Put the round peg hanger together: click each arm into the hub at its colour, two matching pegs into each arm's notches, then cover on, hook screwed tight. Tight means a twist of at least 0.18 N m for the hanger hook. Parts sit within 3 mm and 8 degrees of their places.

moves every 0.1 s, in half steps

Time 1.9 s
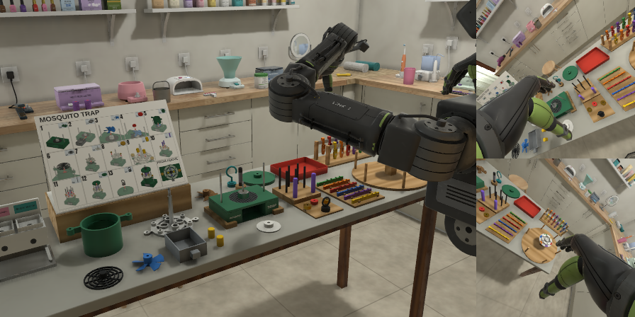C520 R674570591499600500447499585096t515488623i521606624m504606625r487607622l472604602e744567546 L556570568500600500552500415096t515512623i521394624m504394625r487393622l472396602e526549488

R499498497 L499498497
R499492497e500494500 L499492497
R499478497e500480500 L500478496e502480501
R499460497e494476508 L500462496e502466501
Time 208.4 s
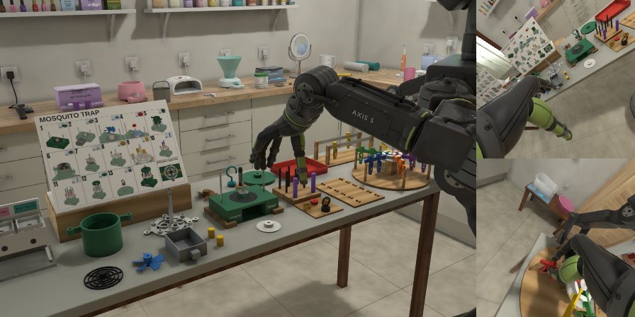C520 R670636664499600498546499411005t515532624i516558626m507545563r490542556l478542551e701557637 L521583465500600501556501417096t515512623i521394624m504394625r487393622l472396602e588556398

Rt500492500i499510499m500499505r500500503l500499504
Rt500497500i499507499m500499504r500499504l500499503
Rt500501500m500499507r500498507l501498505
R500496500i499500500m499500504r500499504l500500503
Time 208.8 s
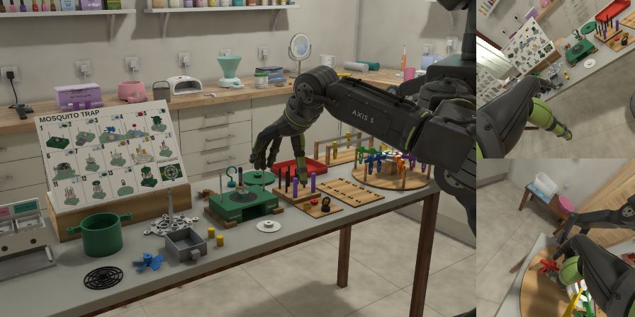C520 R670636664499600498546499411013t515527624i515566625m507544567r490541560l478540554e701557637 L521583465500600501556501417096t515512623i521394624m504394625r487393622l472396602e588556398

R500484500i500499500m499501504r500500503l500500503
R502472496m500500502r500500502l500500503
R507474483503500500500m500500502r500499503l500500502
R512484471504500499500m500500502r500500502
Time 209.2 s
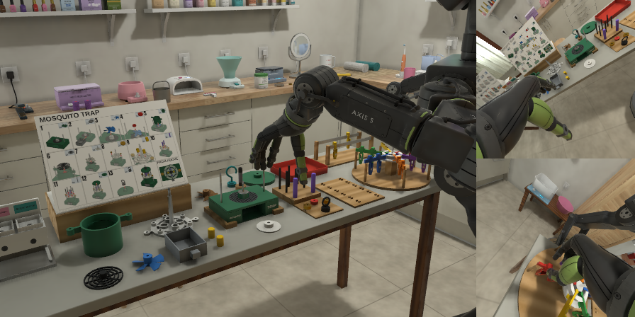C520 R671632663499600499546499411011t515529624i515566625m506544571r490541564l478540558e704556636 L521583465500600501556501417096t515512623i521394624m504394625r487393622l472396602e588556398

R511500477504500499500m500500502r500500502l501499501
R505514490m500500502r500500501l501499501
R500518497
R499520499m500500501
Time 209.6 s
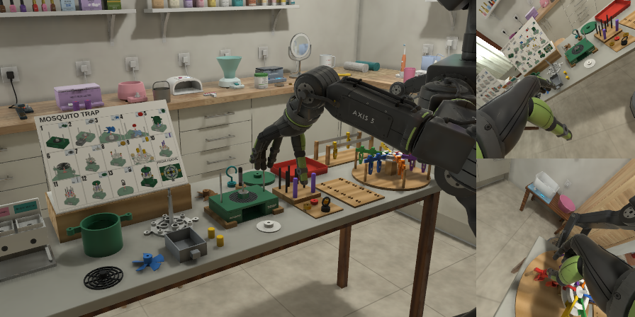C520 R673633660499600502546502411011t516529624i515566625m506544573r490540566l479539559e707556634 L521583464500600501556501417096t515512623i521394624m504394625r487393622l472396602e588556398

Rt498499500
hold
R503518500
Rt496499501
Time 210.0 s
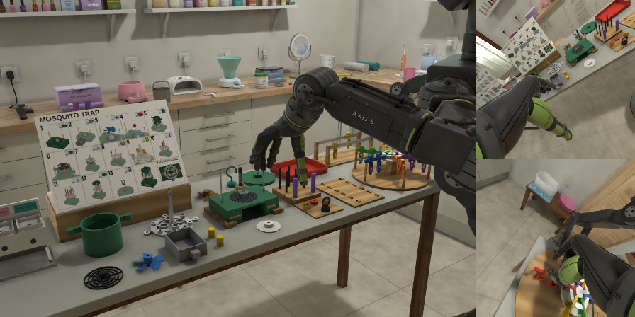C520 R672633660499600503546503411011t517529624i515566625m506544574r490540566l479539559e708556634 L521584464500600501556501417096t515512623i521394624m504394625r487393622l472396602e588556398

R503516500
R503504500
R501490501t496499501
R494478508496508498500
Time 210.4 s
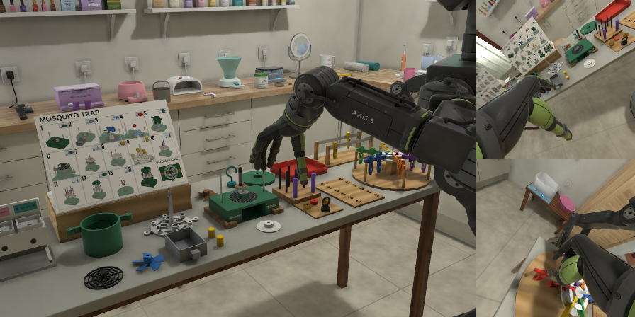C520 R673631660499600501546502411012t513528625i515566625m506544574r490540566l479539559e708556634 L521583465500600501556501417096t515512623i521394624m504394625r487393622l472396602e588556398

R486472515497522500500t499500500
R471478528500544500500t502500500
R458486546500568500500
R444492563500590500500e449502527
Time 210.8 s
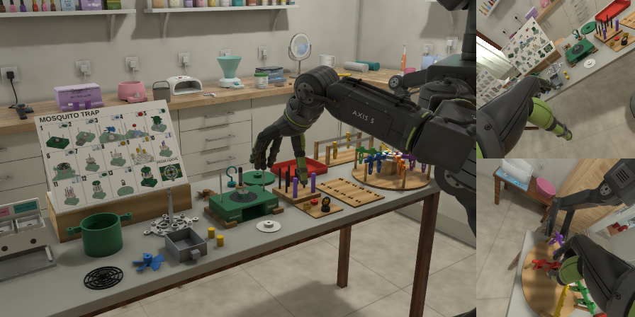C520 R666627667500600501508501400012t515528625i515566625m506544574r490540566l479539559e703556636 L521583464500600501556501417096t515512623i521394624m504394625r487393622l472396602e588556398

R435498574500604500500e445502525
R432498580501610499500
R433500578501612499500
R433498575503612500500
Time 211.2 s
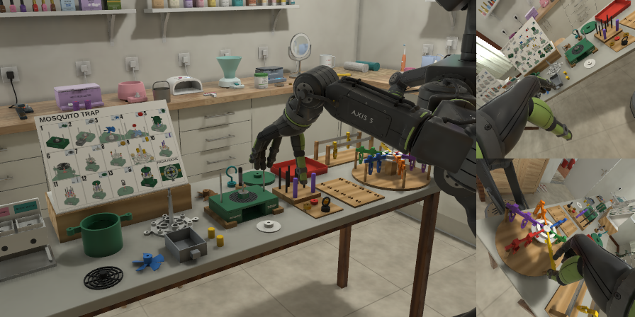C520 R651627684501600500432500426012t515528625i515566625m506544574r490540566l479539559e693558640 L521583465500600501556501417096t515512623i521394624m504394625r487393622l472396602e588556398

R433498575503612500500
R435498577503612500500
R433500578504612502500e509488498
R433500575504610502500
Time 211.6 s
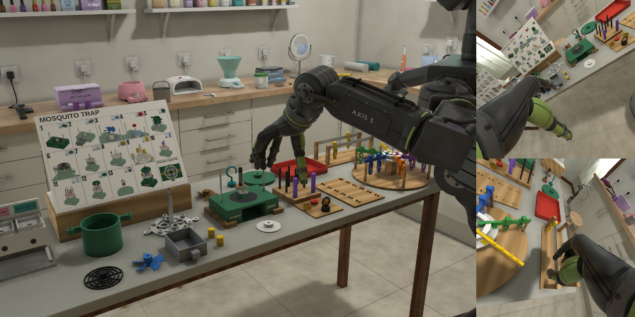C520 R637627701501600499400501500012t515528625i515566625m506544574r490540566l479539559e692558641 L521583465500600501556501417096t515512623i521394624m504394625r487393622l472396602e588556398

R435498574503608500500
R442500565503596500500e475482509
R447500555506584500500
R452502551504576499500
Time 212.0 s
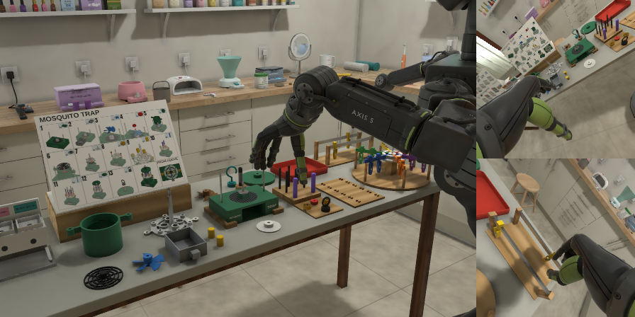C520 R625628714500600499423501564012t515528625i515566625m506544574r490540566l479539559e686554642 L521583465500600501556501417096t515512623i521394624m504394625r487393622l472396602e588556398

R458508546504568499500
R465514539504556499500e437506508 Le501500501
R479520524503534500500e460518503 Le501500501
R492522509503516500500e480516499
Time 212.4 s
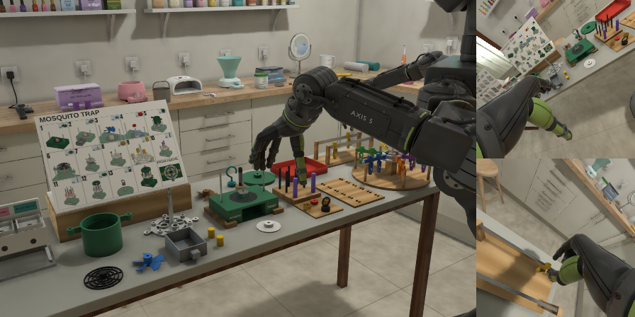C520 R618631721500600499449501586012t515528625i515566625m506544574r490540566l479539559e673555644 L520584465500600501556501417096t515512623i521394624m504394625r487393622l472396602e588556398

R500512503
hold
hold
hold
hold
